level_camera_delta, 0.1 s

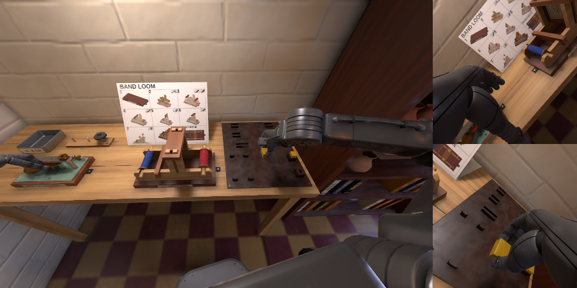R 170 377 330, -1 100 -4, -2 4 100, 24, tips 11 22 106, 19 58 105, 3 59 103, -8 34 55, -18 33 50. L -454 304 165, 0 100 0, -18 0 -98, 81, tips 13 10 103, 18 -89 104, 3 -90 105, -11 -90 102, -24 -88 86. Base. Head -14 46. Camera 541, 0 72 70, 100 0 0

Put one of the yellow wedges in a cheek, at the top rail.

R430475495499500500485t500511498i499496499m500495498r500500500l500500500 L500500500500500500500 B500500500
